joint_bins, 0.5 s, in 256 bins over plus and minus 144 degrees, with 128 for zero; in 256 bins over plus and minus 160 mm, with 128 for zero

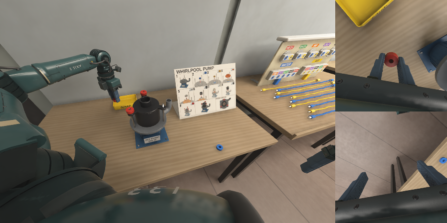R joints -27 133 25 119 -60 66 -138, 383 -279 206, 0 0 -100, 0 100 0, 110. L joints 110 82 -109 87 -87 91 2, 408 529 157, -1 0 -100, -5 -100 0, 28. Torso joints 330. Base. Head 29 41. Camera 103 40 506, 66 36 -66, 48 -88 0

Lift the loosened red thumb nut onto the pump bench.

128 128 128 128 128 128 128 255 118 124 119 118 132 110 87 38 129 128 128 128 128 128
